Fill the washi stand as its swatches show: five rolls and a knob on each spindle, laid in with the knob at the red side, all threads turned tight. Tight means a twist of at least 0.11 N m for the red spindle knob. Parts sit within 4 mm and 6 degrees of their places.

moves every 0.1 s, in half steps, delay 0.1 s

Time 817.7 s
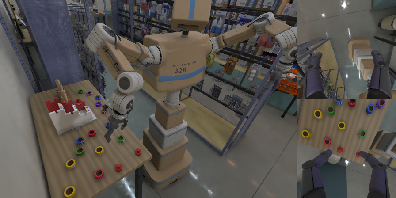C537 R465641362478596515554499584070t500455646i500541647e457543391 L670612420500600500414500450126t500575646i500426647e661535475

R413556518506472516500t500502500i500497500
R413556518504472517500t500515498i500486497
R413556518503472516500t500501500i500510501
R415554517503472516500t500498500
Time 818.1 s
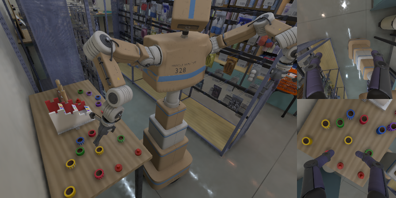C537 R446653365465593514536499593052t500462646i500530646e454549389 L670612420500600500414500450126t500575646i500426647e661535475

R415554517503472516500e481546496
R416554516501472517500e476550499
R415556517500472516500e477552501
R422554516499474514500
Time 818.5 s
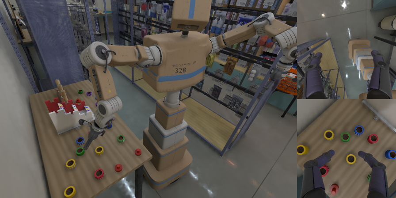C537 R428666368452588509516499599063t500460646i500539646e449559389 L670612420500600500414500450126t500575646i500426647e661535475

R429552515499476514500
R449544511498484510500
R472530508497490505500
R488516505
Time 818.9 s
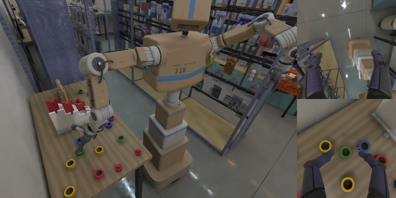C537 R414676371444583502501499600063t500460646i500540646e445568390 L670612420500600500414500450126t500575646i500426647e661535475

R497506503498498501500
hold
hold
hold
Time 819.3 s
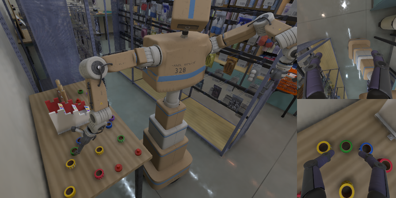C537 R411680371443582499498500600063t500460646i500540646e444571390 L670612420500600500414500450126t500575646i500426647e661535475

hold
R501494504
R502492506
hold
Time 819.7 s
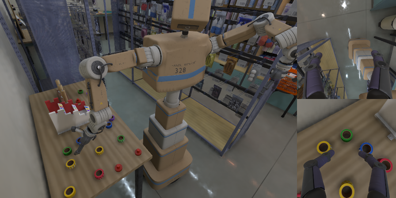C537 R411680371443582499498500600063t500460646i500540646e444571390 L670612420500600500414500450126t500575646i500426647e661535475

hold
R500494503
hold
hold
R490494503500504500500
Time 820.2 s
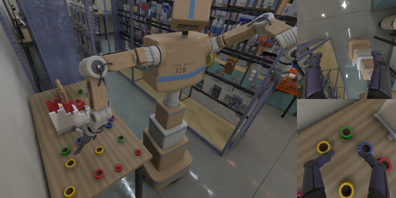C537 R411679371443582499498500600063t500460646i500540646e444570390 L670612420500600500414500450126t500575646i500426647e661535475

R476492502500508500500
R457490502500516500500
R439488499498522501500
R431486498498526501500
